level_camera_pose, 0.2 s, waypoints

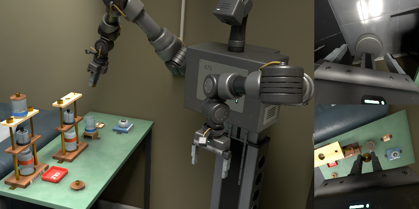R -295 541 1610, -31 94 13, 40 0 92, 26. L 196 619 1001, 0 100 0, -74 0 68, 110. Base. Camera 853, 1 37 93, 100 -3 0
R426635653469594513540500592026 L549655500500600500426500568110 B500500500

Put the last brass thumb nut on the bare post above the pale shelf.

R418630644466594505517501598000
